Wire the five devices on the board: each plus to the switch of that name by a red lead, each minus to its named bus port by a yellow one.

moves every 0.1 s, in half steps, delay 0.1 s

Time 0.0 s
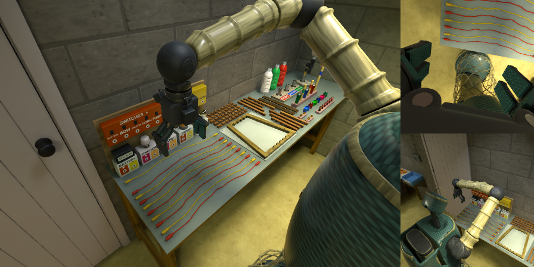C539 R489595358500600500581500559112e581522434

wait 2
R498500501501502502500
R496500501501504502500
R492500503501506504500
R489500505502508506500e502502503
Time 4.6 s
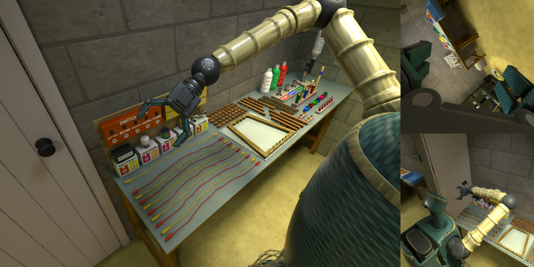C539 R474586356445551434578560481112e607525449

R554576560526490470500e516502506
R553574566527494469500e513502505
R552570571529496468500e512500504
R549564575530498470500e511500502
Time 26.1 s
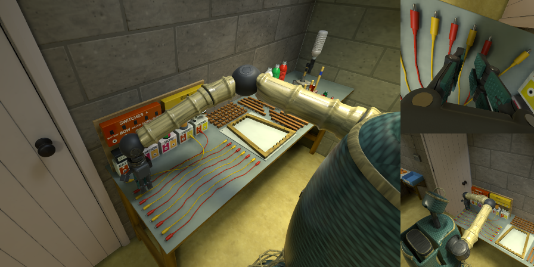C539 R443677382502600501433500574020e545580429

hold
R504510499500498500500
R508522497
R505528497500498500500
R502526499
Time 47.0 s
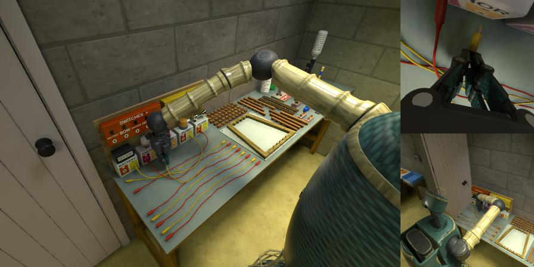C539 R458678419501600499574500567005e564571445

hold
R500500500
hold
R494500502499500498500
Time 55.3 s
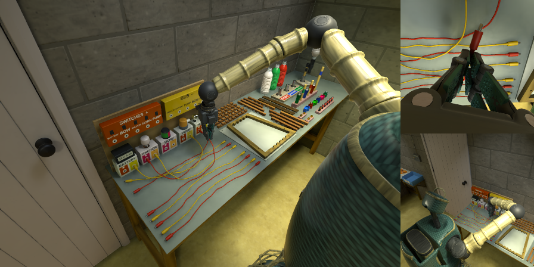C539 R508658443502600498592499540005e616545462

R424580523502458503500e426572502
R448574524501470502500e447560500
R470558520501480502500e470548502
R483542514501486502500
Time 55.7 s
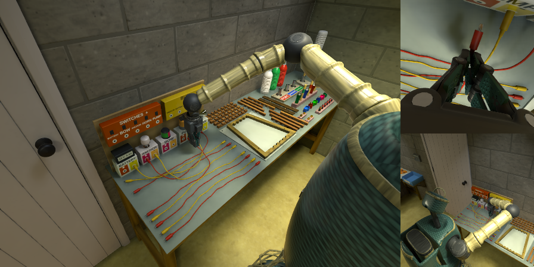C539 R493674448502600498577499564005e599560462

R493522507
hold
R501498502
hold
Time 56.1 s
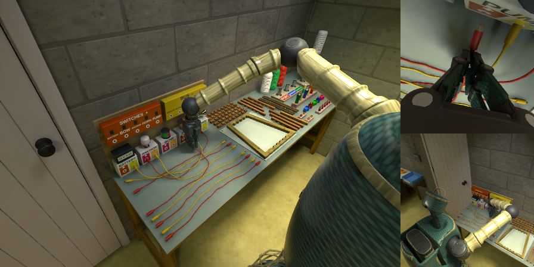C539 R492678449502600499574500567005e596564462

hold
hold
R491500504
R484500509
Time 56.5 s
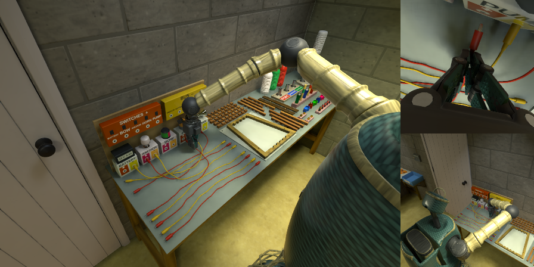C539 R492678449502600499574500567005e596564462

R484500511
R486500512
R489498512
R486498515501500502500
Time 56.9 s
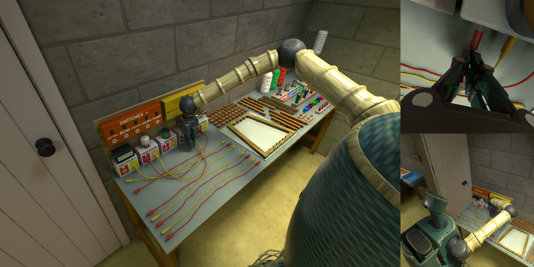C539 R489678452502600498574500567005e594565461

R484500519
R481500522e496510501
R484500519
hold
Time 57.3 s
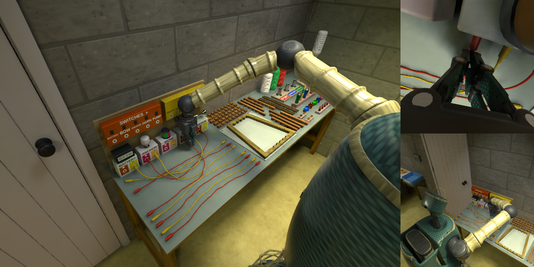C539 R487678453503600497574500567005e593567461

hold
hold
R493500505
R499500498
R501498497
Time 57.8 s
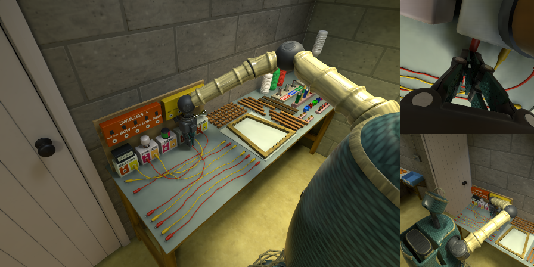C539 R487678453503600498574500567006e593567461

R501498497
hold
hold
R501498497500500500514
hold
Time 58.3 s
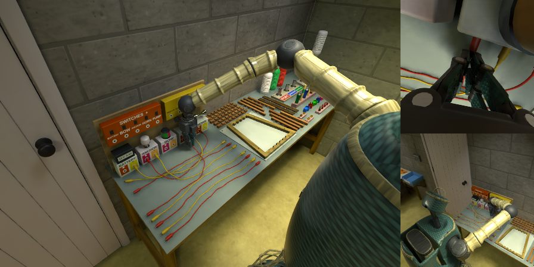C539 R487678453501600499574500567006e593566461

hold
hold
R502500499
hold
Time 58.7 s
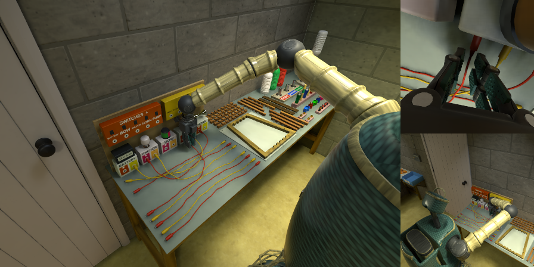C539 R487678453501600499574500567020e593566461

R505490497
R514472485
R532454480500508500500e538466506
R557446485500526500500e560454510
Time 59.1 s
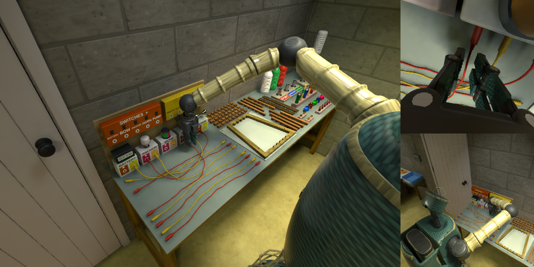C539 R489674451501600499575500567020e595564461

R584454488500546500500e577444510
R605470483500562500500e588442508
R613484471499572498500e591448505
R615492462499576498500e585450500
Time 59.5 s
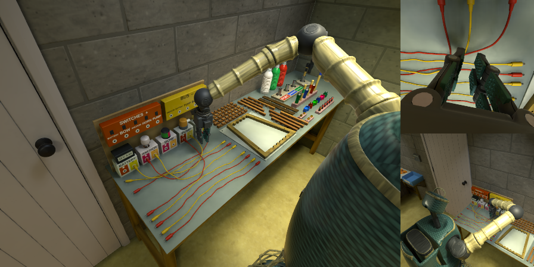C539 R508666448500600499594500535020e610552463

R613498456499576498500e579450494
R614500451499576498500e576452491
R611504453499578498500e571458490
R604514460499578498500e562468491
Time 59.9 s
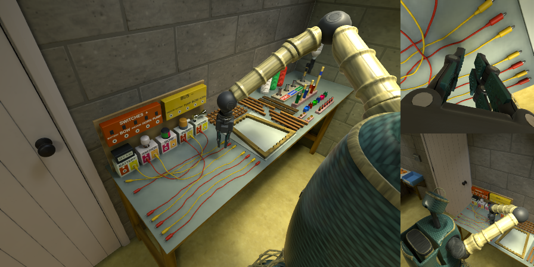C539 R533666438499600499598501480020e628542462

R587526472499572498500e547482494
R564538483499562498500e526496499
R542542493499546498500e508506504
R523538501499532498500e497512507
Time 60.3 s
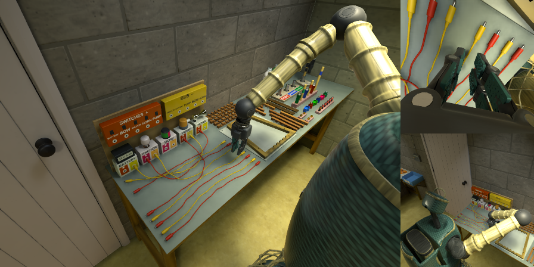C539 R550672433498600499576500435020e638537461

R509526503500520500500e493510505
R501512502e497506502
R500502500500502500500
hold
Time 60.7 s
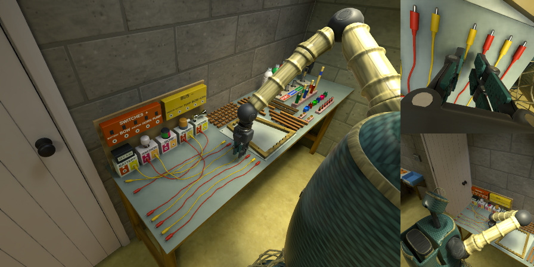C539 R552677434498600499567500426020e638539462

hold
R495510503
R492522506502502499500
R493528505
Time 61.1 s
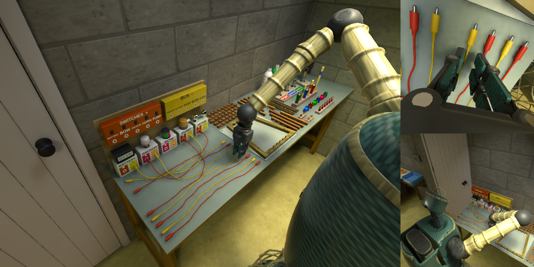C539 R551678434498600499567500426020e637540462

R497526499
R501522497e493518507
R502516499
R500510500
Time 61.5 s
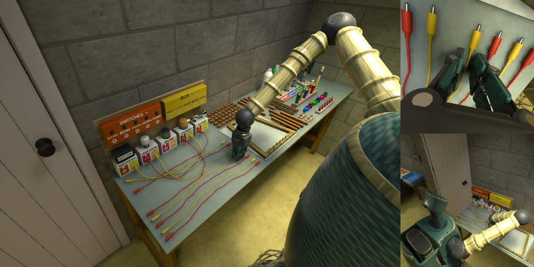C539 R551684434499600499567500425020e633543463

hold
hold
R500500500498500501480
hold
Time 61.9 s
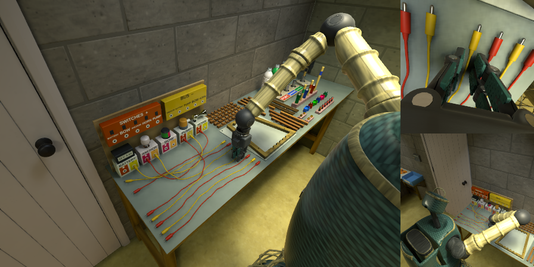C539 R551684435499600499566500425020e633543463

hold
R499500498
hold
hold
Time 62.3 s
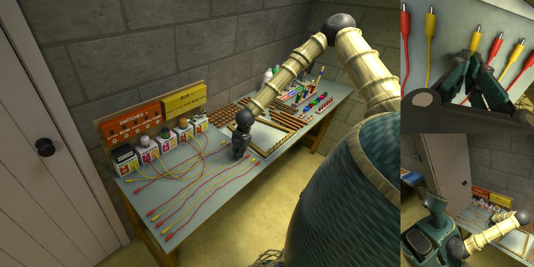C539 R551684435498600499566500425005e633544464

hold
hold
hold
R500496500
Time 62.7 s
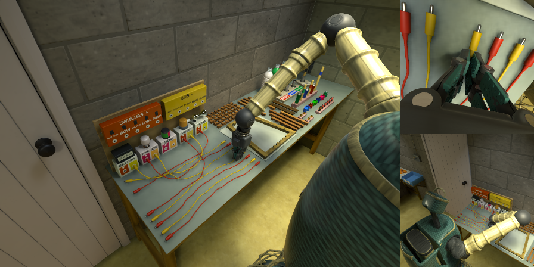C539 R551684435498600499566500425005e633544464

R497478499500498500500
R494454499500492500500
R484428499502476499500e521466485
R472408498501458497500e524464486
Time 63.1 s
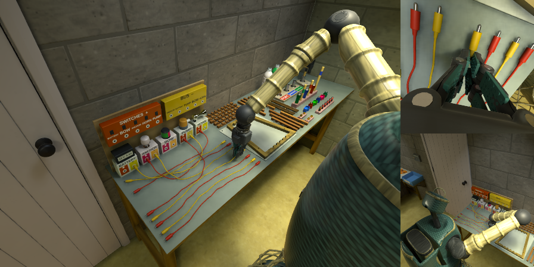C539 R550678435498600499570500429005e635541462

R460392498499442498500e520464484
R452386497497432499500e516466484
R443392495500426500500e501476487
R432406496500426500500e480486492
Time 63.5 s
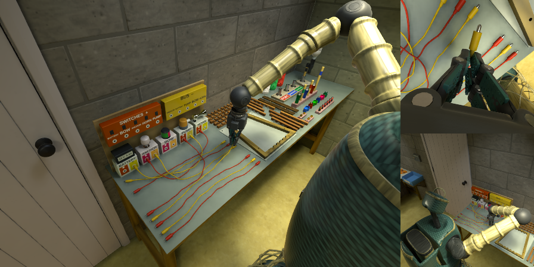C539 R541655434500600498594500466005e640533459

R408444497500430500500e441504499
R387480498500434500500e409522505
R375520499500444500500e387538505
R375546499500454500500e379550503
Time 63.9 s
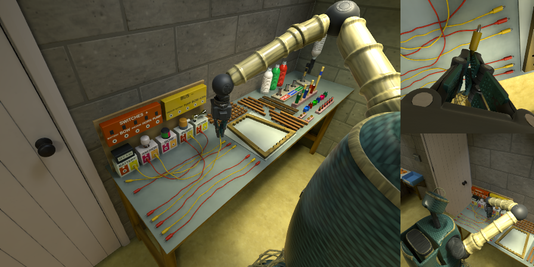C539 R521644433501600499599499516005e628533458

R380560498501458502500e381560500
R381564500501460504500e387564495
R390576506501462504500e396574494
R401586512501464502500e406580494
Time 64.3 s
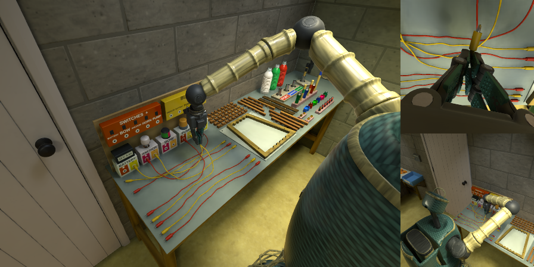C539 R495657433502600498589499546005e603545458

R426588519501468502500e426578495
R450580522502474503500e450566498
R472564519502482503500
R486544515501488502500
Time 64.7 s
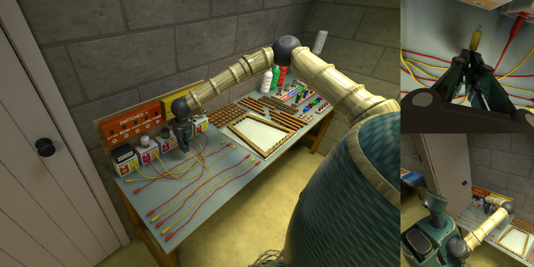C539 R481674437502600499576500565005e586561457

R493524507
hold
hold
R502500499
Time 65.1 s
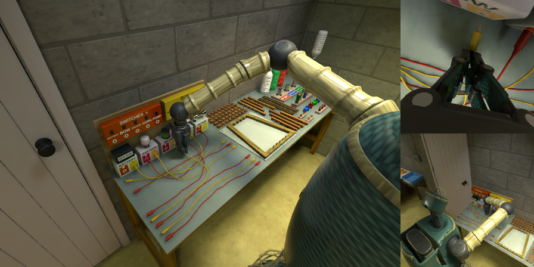C539 R479678438501600499574500567005e584566457

hold
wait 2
R502500499
hold
hold
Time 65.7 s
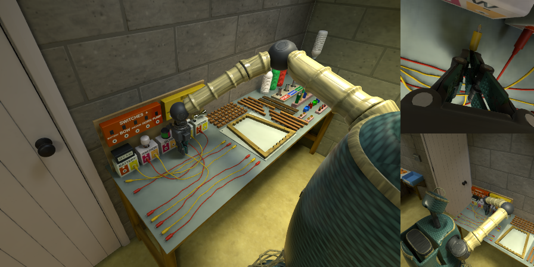C539 R479678438501600499574500567005e584566457

hold
R492498506
R482498510
R481500511
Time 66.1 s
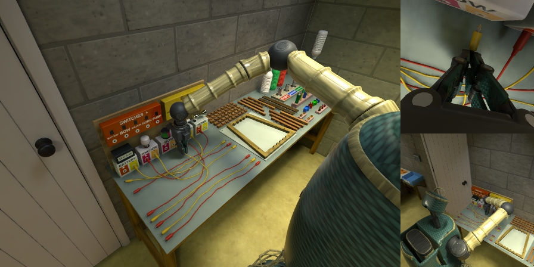C539 R478678439501600499574500567005e584566456

R486500512501500502500
R489498512e498510501
R487498516
R485500520
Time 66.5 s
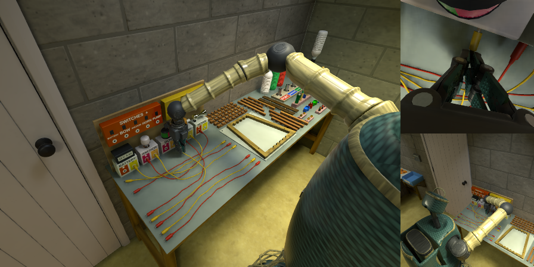C539 R476678441501600499574500567005e582567456

R481500522
R486500519
R486500519
hold
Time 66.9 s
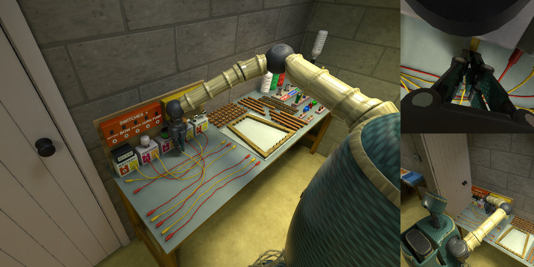C539 R475678442502600498574500568006e581569456

hold
R496500508
R502500499
R503500498
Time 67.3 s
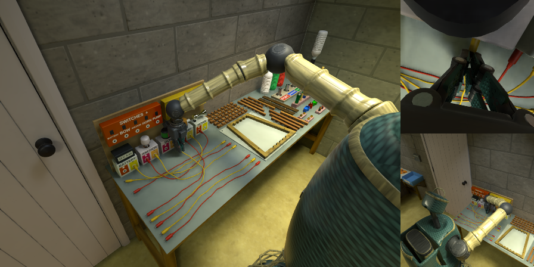C539 R474678442501600498574500567006e581568456

hold
hold
R500498500
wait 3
R502500499500500500514
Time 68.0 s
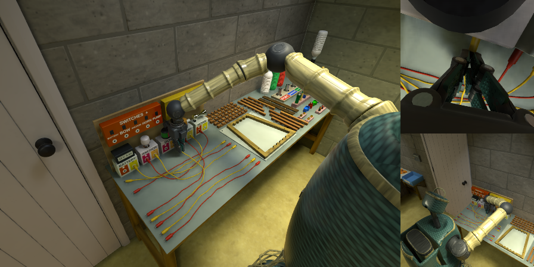C539 R475678442501600499574500567006e581567456

hold
hold
hold
R502492496
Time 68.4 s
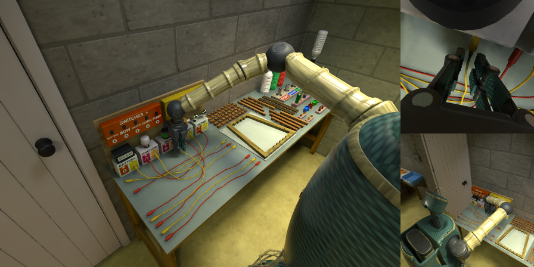C539 R475678442501600499574500568020e581567456

R510476486
R510460469500496500500
R500452444500482500500e499468491
R485454418500466500500e481476484
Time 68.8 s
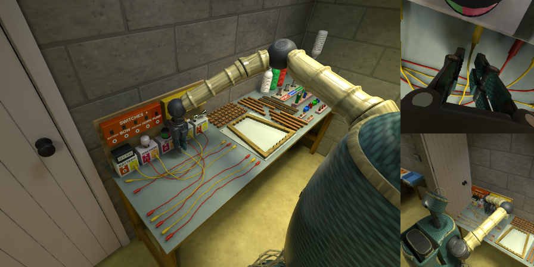C539 R476674439500600499573500568020e583563455

R470468397499450498500e460488474
R466482380499440498500e446496467
R478492372500438500500e450500469
R494494371500438500500e456500472
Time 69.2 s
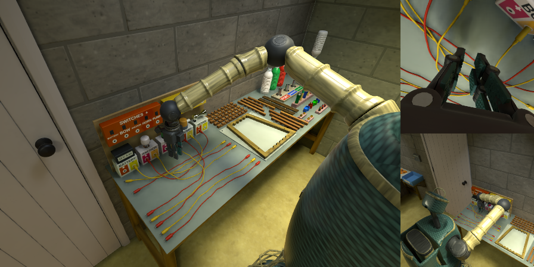C539 R471666418501600499546500589020e575559450

R504498368500438500500e458498471
R507500369500438500500e457500469
R509500368497438499500e456502467
R508502371497438499500e452504462
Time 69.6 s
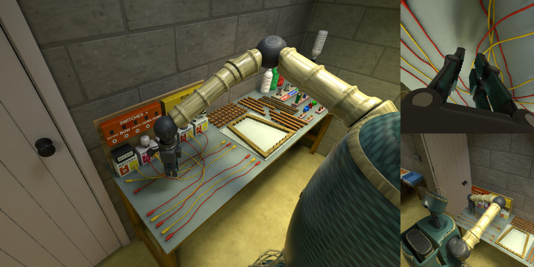C539 R472666390501600501500499600020e566559443

R505510370499436498500e443512456
R499522382500436500500e439526454
R490536405500442500500e446534460
R485544435497454499500
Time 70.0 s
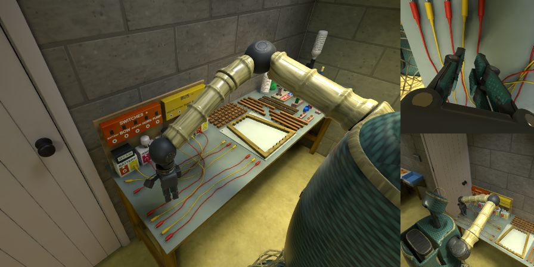C539 R473668362501600502454499589020e554561434

R485540464497468499500
R489530484500482500500
R494514495501492502500
hold
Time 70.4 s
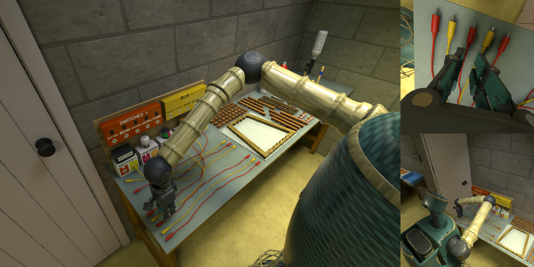C539 R470677353502600501433500574020e546568428

R501500502
hold
hold
R505510497
